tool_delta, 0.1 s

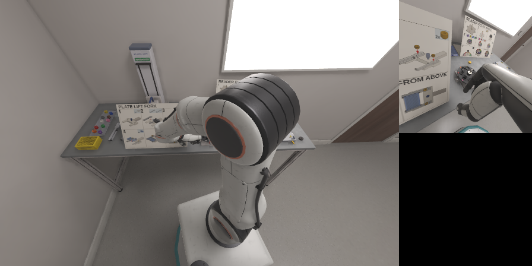R -72 655 499, -8 99 14, 75 -3 66, 20, tips 21 38 176, 21 96 178, 9 62 105, -14 57 94, -31 56 84. Base. Camera 767, 0 76 65, 100 0 0

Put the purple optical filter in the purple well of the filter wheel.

R501450502502505502499t500500500i500499500m500500501r500500500l500500500
